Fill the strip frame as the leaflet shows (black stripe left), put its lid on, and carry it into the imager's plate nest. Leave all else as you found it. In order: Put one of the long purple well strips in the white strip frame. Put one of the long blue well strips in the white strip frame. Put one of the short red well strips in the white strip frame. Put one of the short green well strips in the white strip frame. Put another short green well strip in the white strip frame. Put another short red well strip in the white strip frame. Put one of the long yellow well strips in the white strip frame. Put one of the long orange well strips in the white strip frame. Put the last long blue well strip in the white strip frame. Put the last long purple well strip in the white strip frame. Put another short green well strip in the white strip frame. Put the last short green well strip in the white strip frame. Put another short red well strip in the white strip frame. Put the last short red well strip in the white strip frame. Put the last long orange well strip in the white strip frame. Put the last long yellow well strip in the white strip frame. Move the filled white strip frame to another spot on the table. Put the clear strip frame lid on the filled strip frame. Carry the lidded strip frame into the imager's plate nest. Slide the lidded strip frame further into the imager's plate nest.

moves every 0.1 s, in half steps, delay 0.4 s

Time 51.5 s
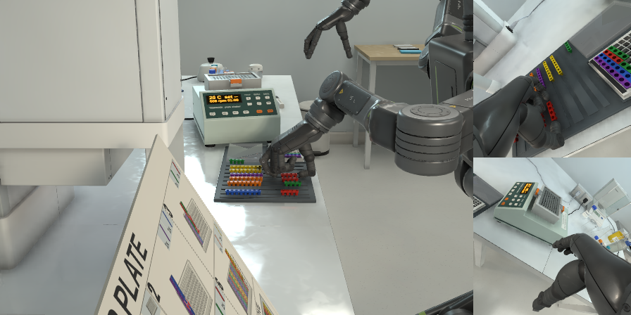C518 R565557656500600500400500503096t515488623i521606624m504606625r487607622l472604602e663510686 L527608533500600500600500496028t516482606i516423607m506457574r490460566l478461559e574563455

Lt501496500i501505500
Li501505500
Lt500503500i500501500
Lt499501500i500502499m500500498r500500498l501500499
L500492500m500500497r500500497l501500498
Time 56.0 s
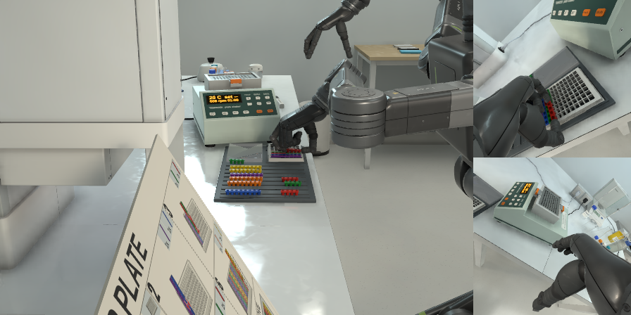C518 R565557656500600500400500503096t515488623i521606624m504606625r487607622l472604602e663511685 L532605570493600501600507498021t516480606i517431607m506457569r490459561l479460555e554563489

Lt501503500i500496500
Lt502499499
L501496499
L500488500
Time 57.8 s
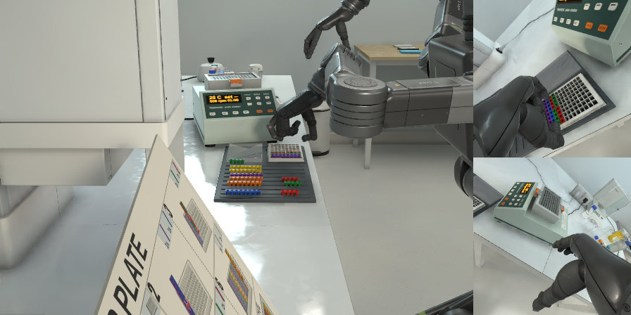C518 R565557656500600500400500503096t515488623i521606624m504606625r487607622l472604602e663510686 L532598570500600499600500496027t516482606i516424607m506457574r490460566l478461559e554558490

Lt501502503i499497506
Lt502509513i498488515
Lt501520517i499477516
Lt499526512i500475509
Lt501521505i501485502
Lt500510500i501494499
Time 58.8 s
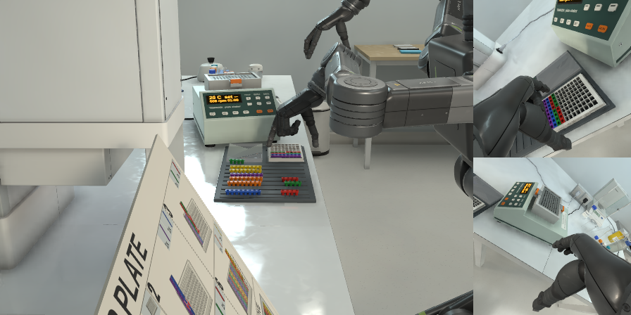C518 R565557656500600500400500503096t515488623i521606624m504606625r487607622l472604602e663510686 L532598570500600499600500496069t517510624i515395624m506457574r490460566l478461559e554558490

L467498471t500491501i500505501
L448498456t500489501i500505501
L435498446t500494500i500503500
L427500437t500497500i500499499
L421500434503502500500
L426502438e520500457
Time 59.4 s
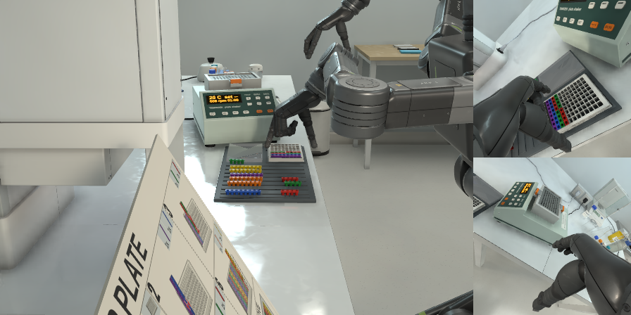C518 R565557657500600500400500503096t515488623i521606624m504606625r487607622l472604602e663510686 L529598568500600499600500496066t515508624i515399625m506457574r490460566l478461559e554558487

L434502444
L446504454
L461506465t500496500
L479504481t500486501i500506501m500500498r500500498l501500498
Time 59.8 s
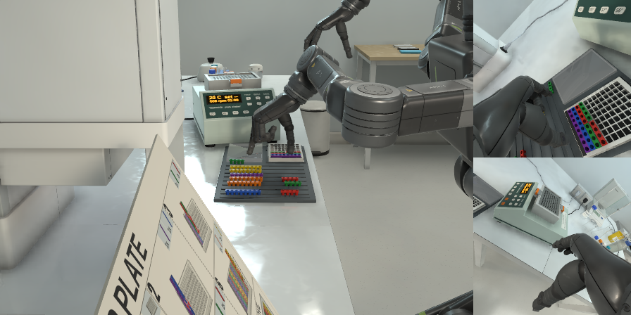C518 R565557656500600500400500503096t515488623i521606624m504606625r487607622l472604602e663510686 L516598557500600500600500496055t516501624i515406627m506457574r490460566l478461559e558559478

Lt499501500i499496498m500499500r500500501l501500500
Lm500500501r500500501
Li500492497m500500501
Li500494498l500500501
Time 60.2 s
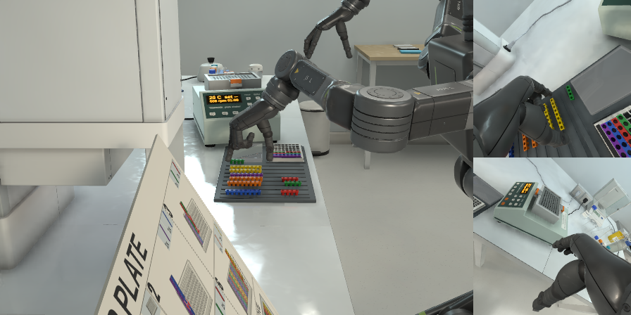C518 R565557656500600500400500503096t515488623i521606624m504606625r487607622l472604602e663511686 L504599548501600500600500495054t516500625i515407627m506457574r490460566l478461559e560559473

Li500495498
hold
Lt501490501i500502500m500500499r500500499l500500499
Lt501478500i501515501m500500497r500500497l500500497
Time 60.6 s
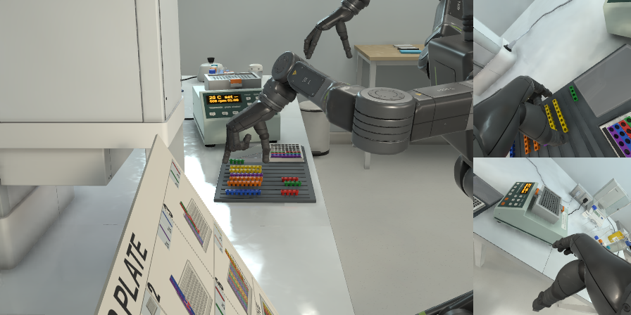C518 R565557656500600500400500503096t515488623i521606624m504606625r487607622l472604602e663511686 L503600547500600501600500495053t515500625i515407627m506457574r490460566l479461559e561560473

Lt502467498i502526500l501500497
Lt500509499i500485497m500500501r500500501l500500501
Li499480496
Lt499496500i498503498l500500502
L503504497t499487499i499517498
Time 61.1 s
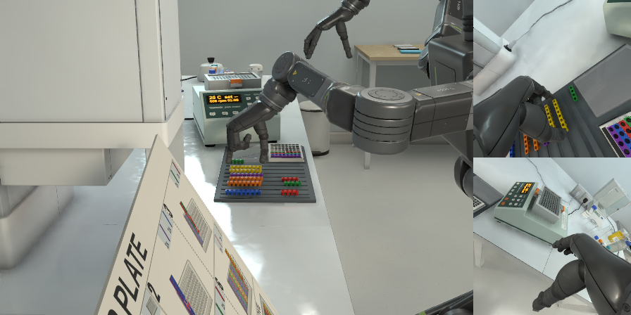C518 R565557656500600500400500503096t515488623i521606624m504606625r487607622l472604602e663510686 L503600547500600500600500495034t515487625i516419629m506456572r490460565l479461558e561560473

L503520497t500491499i500511498
L502528496t500508499i500493498
L500520497500498500500t500516499i500484499
L502518496499498499500t500523500i500478500
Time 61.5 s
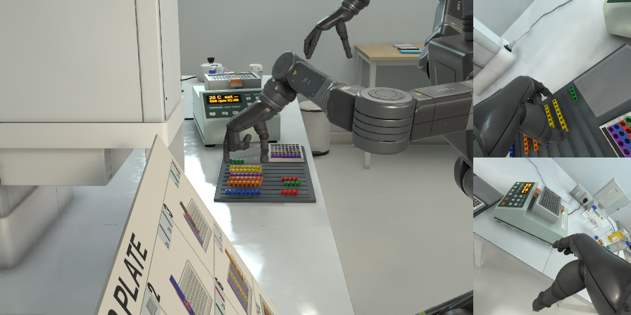C518 R565557656500600500400500503096t515488623i521606624m504606625r487607622l472604602e663510686 L503600547500600500600500495035t515487626i514418627m506457574r490460566l479461559e561560473

Lt500525500i500485500
Lt501522498i501494500
Lt501506499i501501500
Lt500499500i500501500
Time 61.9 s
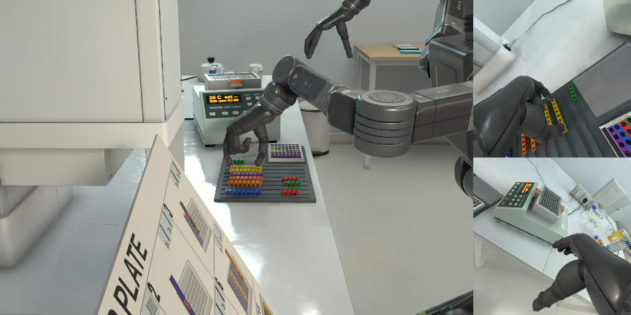C518 R566557656500600500400500503096t515488623i521606624m504606625r487607622l472604602e663510686 L503601547500600501600501496034t515484624i515414625m506457574r490460566l479461559e561561473

Lt500486502i500509501m500500499r500500499l500500499
Lt500494501i500501500m500500501r499500500l500500501
Lt500492501i500504500
Lt500490500i500502500m500500501l500500501
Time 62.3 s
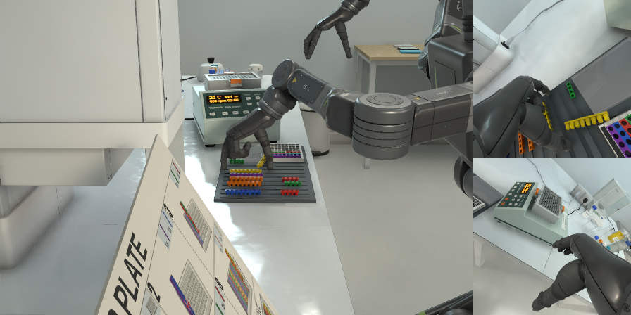C518 R565557656500600500400500503096t515488623i521606624m504606625r487607622l472604602e663511686 L503604547500600500600500496063t515508623i515405625m506457574r490460566l479461559e561562473

hold
Lt500501500i500499500
L501500499t500499500i500505500m500500498r500500498l500500498
Lt500499500m500500497r501500497l501500497
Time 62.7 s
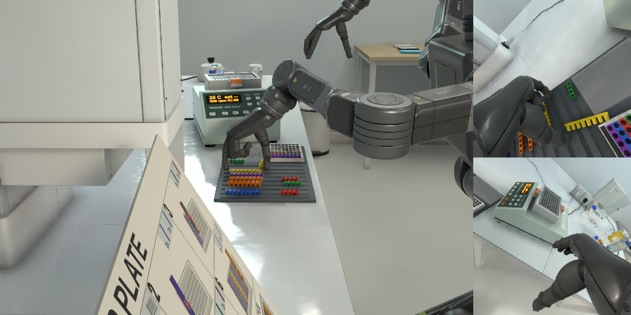C518 R565557656500600500400500503096t515488623i521606624m504606625r487607622l472604602e663511686 L504604547500600500600500496052t515500625i515409626m506457575r490460566l479461560e561562473

L501494499i500505500m500500497
L501482499i500504500m500500497r500500497l501499498
L507468504t500497500i500504500m500500497r500499498l500499498
L522462520t500497500i500503500m500500497r500499498
L534468534t500500499i500500499m500500504r500500504l500501503
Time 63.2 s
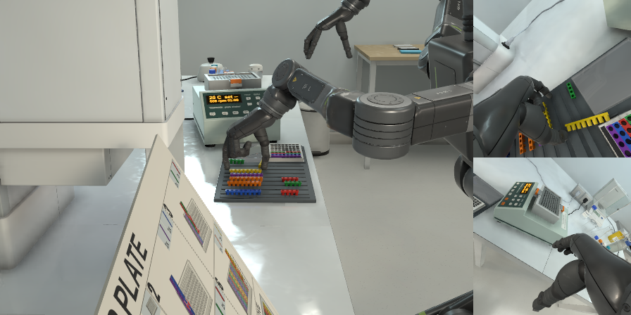C518 R565557656500600500400500503096t515488623i521606624m504606625r487607622l472604602e663510686 L504604547500600500600500496046t515495625i515412626m506456573r490460565l478461558e561562473

L526482525t500499500i500501500
L511494509i500498500r500501503
Lr500500501
L500498497500502500500t500502500i500496500
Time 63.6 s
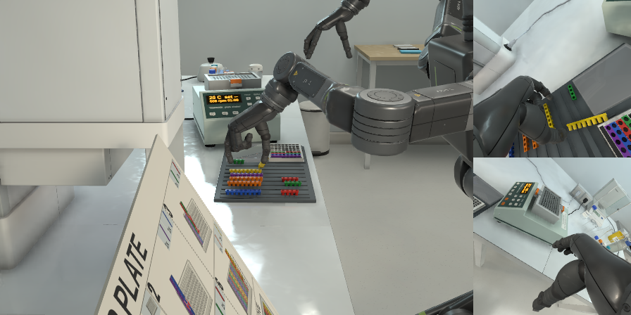C518 R565557656500600500400500503096t515488623i521606624m504606625r487607622l472604602e663510686 L505599548500600500600500496040t515492625i515417626m506456569r490459562l479460556e560560474

L501498499500514500500t500508500i500492500
L503498500500528500500t500509500i500492500
L506500500500538500500
L506498500501540501500
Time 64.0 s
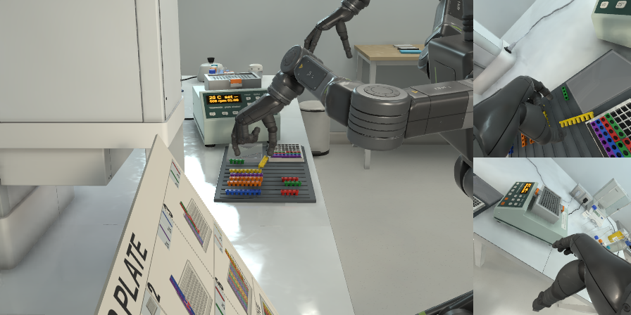C518 R565557657500600500400500503096t515488623i521606624m504606625r487607622l472604602e663510686 L508597552500600500600500496040t515491625i515416626m506456574r490460566l479461559e559559476

L506498503501540501500
L506498503501540501500
L506500503500538500500
L506498503501538499500
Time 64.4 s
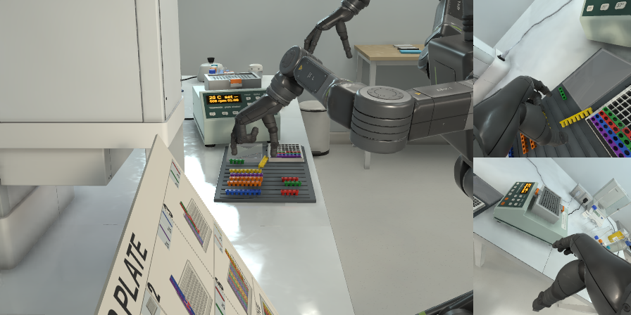C518 R565557656500600500400500503096t515488623i521606624m504606625r487607622l472604602e663511686 L508597552500600500598500481052t515499625i515408626m506456574r490460566l479461559e560560473

L506498503501538499500
L506498503500540500500e506500492
L506500503500540500500
L506498503500540500500
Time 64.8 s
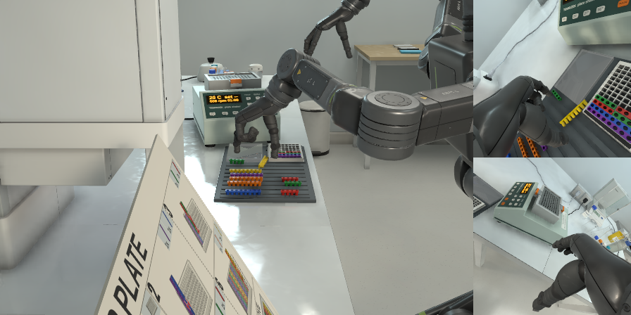C518 R565557656500600500400500503096t515488623i521606624m504606625r487607622l472604602e663511686 L509597553500600500589500455053t515500625i515407626m506456574r490460566l479461559e563561470

L506500503500538500500
L507500504500540500500
L505500506503540500500
L504500504503540500500
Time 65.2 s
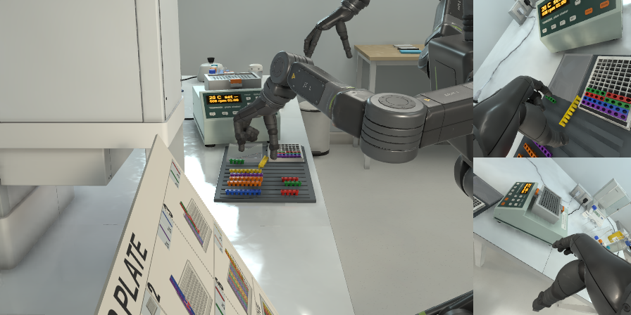C518 R565557656500600500400500503096t515488623i521606624m504606625r487607622l472604602e663510686 L510597554500600500575500433053t515500625i515407626m506456574r490460566l479461559e564562468

L506500503500538500500
L506500503500538500500
L506500503500538500500
L506502503500540500500e490502515
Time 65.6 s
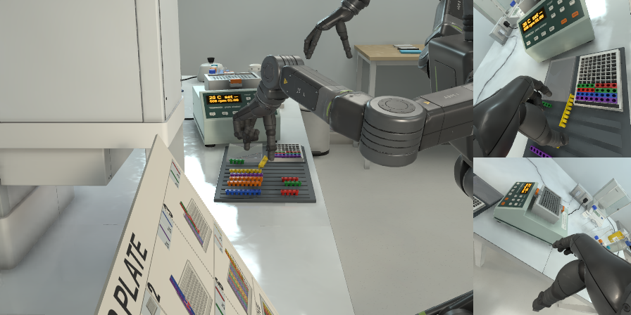C518 R565557656500600500400500503096t515488623i521606624m504606625r487607622l472604602e663510686 L511598555500600500554500416053t515500625i515407626m506456574r490460566l479461559e563563469

L506500503500540500500
L506502503500540500500
L506502503500540500500
L506504503500540500500
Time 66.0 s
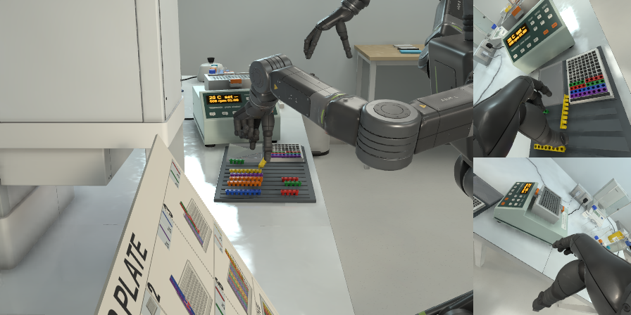C518 R565557656500600500400500503096t515488623i521606624m504606625r487607622l472604602e663510686 L512598556500600500531500405053t515500625i515407626m506456574r490460566l479461559e562565471

L504502502500538500500
L504500502500536500500
L504500502500528500500
L503500500500520500500
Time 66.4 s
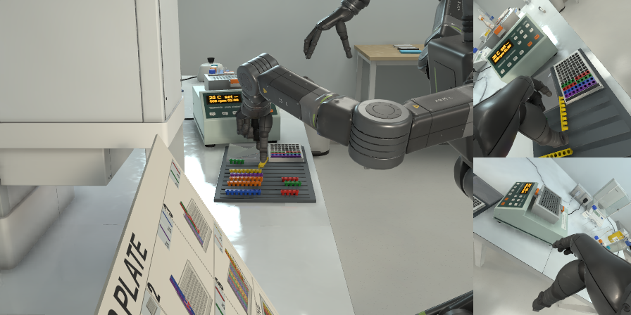C518 R565557656500600500400500503096t515488623i521606624m504606625r487607622l472604602e663511685 L513599557500600500504500400053t515500625i515407626m506456574r490460566l479461559e560566475

L504500499
hold
hold
hold
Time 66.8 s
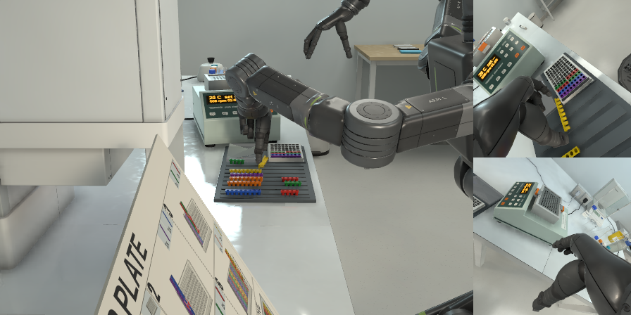C518 R565557656500600500400500503096t515488623i521606624m504606625r487607622l472604602e663511685 L513599557500600500481500402053t515500625i515407626m506456574r490460566l479461559e557567480

L500506497503498500500
L499512499504498499500
L500516497504498499500
L501514499
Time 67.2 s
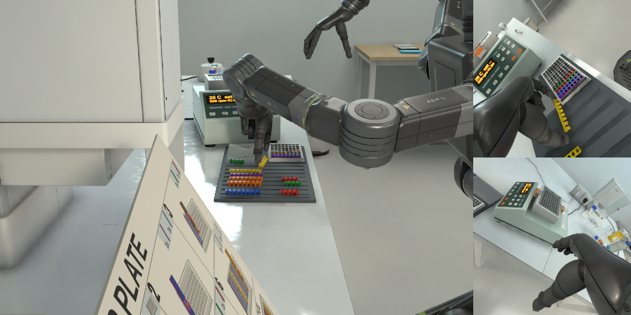C518 R565557656500600500400500503096t515488623i521606624m504606625r487607622l472604602e663511685 L513600557500600500477500403053t515500625i515407626m506456574r490460566l479461559e557567481

L501510499
L501506499
L501502499
hold
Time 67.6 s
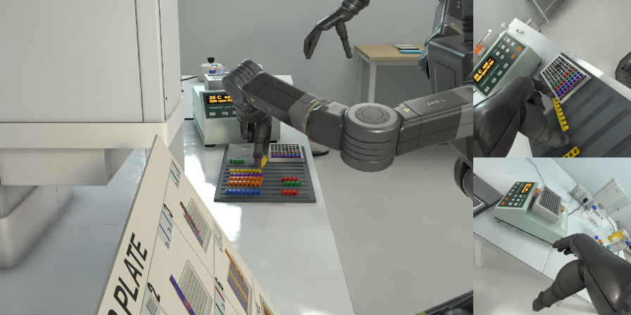C518 R565557656500600500400500503096t515488623i521606624m504606625r487607622l472604602e663511686 L513602557501600502478502403053t515500625i515407626m506456574r490460566l479461559e557569481

hold
Lt500495500i500504500
Lt500491500
Lt500496500i500504500
Lt501495500i500504500
Lt501495500i500504500
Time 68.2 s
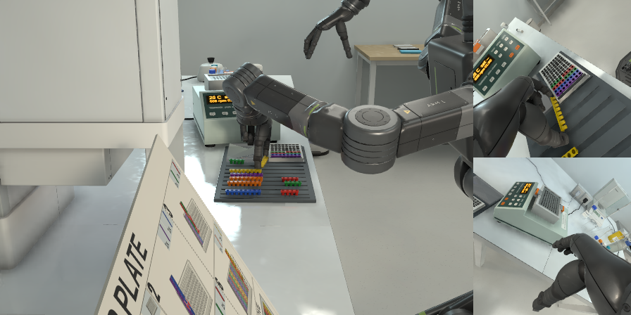C518 R565557656500600500400500503096t515488623i521606624m504606625r487607622l472604602e663511686 L513603558501600502478502403054t515500625i515407626m506456574r490460566l479461559e558570481

Li500504500
Lt500496500i500502500
Lm500500498r500499498l500499498
Lt500495500i500503500m500500497r500500497
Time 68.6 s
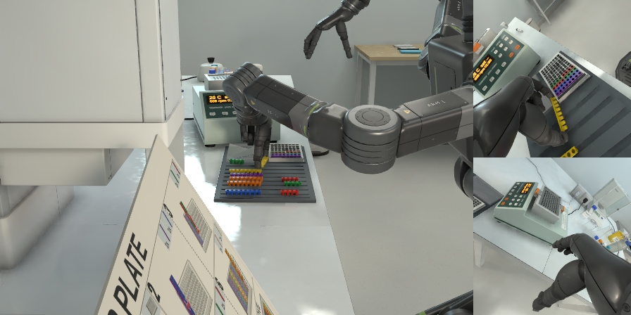C518 R565557656500600500400500503096t515488623i521606624m504606625r487607622l472604602e663511686 L513603557501600502478502402048t515497624i515412626m506456574r490460566l479461559e558570481

L501496499m500500497
L501492499m500500497r500500498l500500498
L501486499
L501482499501498501500
L501480499500494503500e502482493
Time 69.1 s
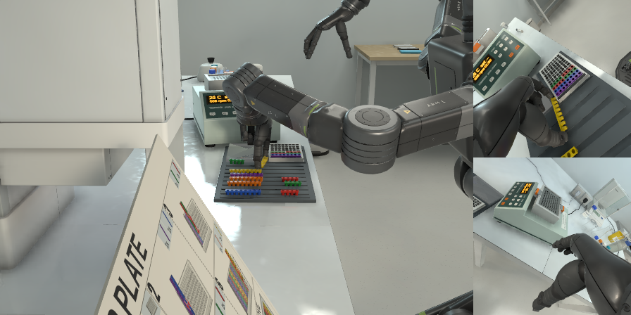C518 R565557656500600500400500503096t515488623i521606624m504606625r487607622l472604602e663511685 L513603557501600502478502403047t515497624i515413625m506456572r490460564l478460557e558570481

L503480497496486507500
L506480500491476511500
L508484503490468512500
L510484507488464514500
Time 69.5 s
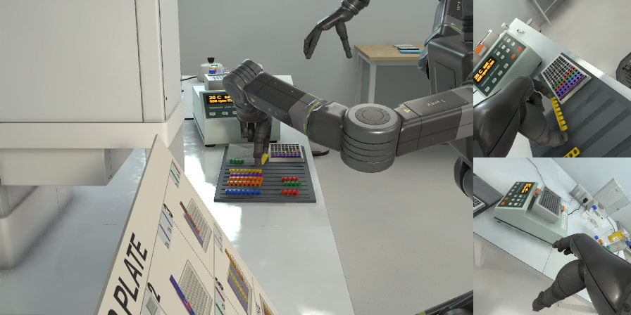C518 R565557656500600500400500503096t515488623i521606624m504606625r487607622l472604602e663511685 L513601558501600502479503402047t515496624i515413625m506456570r490460562l478460556e558569480

L514488512488464514500
L515492513490464515500
L515496513490464515500
L515498513488464517500
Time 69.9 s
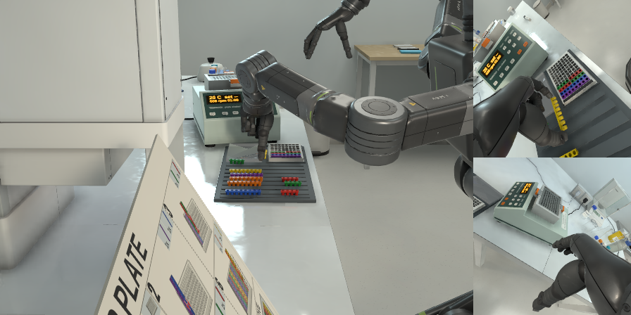C518 R565557656500600500400500503096t515488623i521606624m504606625r487607622l472604602e663510686 L514598558494600496495496400047t515496624i515413625m506456570r490460562l478460556e559565477

L517498515488466514500
L517500515488466514500
L515498513488464514500
L515500513487464515500e488472528
